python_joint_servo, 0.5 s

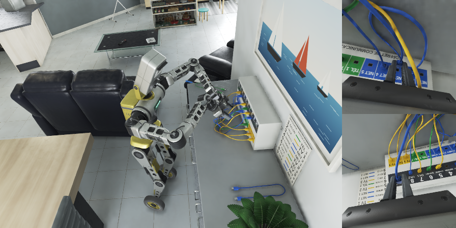R joints 96 16 -79 92 60 -78 57, 556 34 1177, 65 23 -72, -34 94 -1, 15. L joints 104 57 -122 109 42 -62 92, 549 321 1006, 66 25 -71, -35 94 1, 15. Torso joints 472. Base. Camera 639 -968 2114, -31 67 -67, 94 33 -10
right.servo_j([1.684, 0.275, -1.378, 1.602, 1.049, -1.363, 0.993])
right.gripper.move(0.015)
left.servo_j([1.818, 0.990, -2.130, 1.907, 0.726, -1.081, 1.611])
left.gripper.move(0.015)
torso.move(0.472)
base.move(0.000, 0.000, 0.000)

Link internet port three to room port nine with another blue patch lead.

right.gripper.move(0.000)
left.servo_j([1.812, 0.981, -2.118, 1.836, 0.750, -1.036, 1.566])
left.gripper.move(0.000)
